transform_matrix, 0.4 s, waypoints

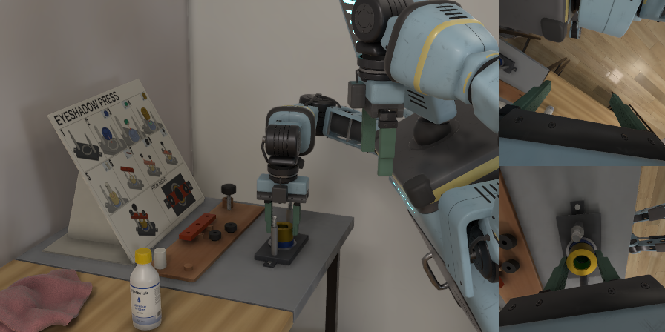R 384 -227 54, 0 0 -100, -96 27 0, 49. L 283 231 370, 0 0 -100, 0 100 0, 110. Base. Camera 519 1249 693, -4 -95 -31, -100 4 -1
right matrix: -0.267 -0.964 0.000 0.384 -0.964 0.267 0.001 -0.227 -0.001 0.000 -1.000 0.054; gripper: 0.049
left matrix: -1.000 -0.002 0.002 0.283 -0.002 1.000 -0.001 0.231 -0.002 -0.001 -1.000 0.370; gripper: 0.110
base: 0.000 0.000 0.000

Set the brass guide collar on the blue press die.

right matrix: -0.266 -0.964 0.000 0.384 -0.964 0.266 0.001 -0.227 -0.001 0.000 -1.000 0.053; gripper: 0.064
left matrix: -1.000 -0.002 0.001 0.284 -0.002 1.000 -0.001 0.231 -0.001 -0.001 -1.000 0.370
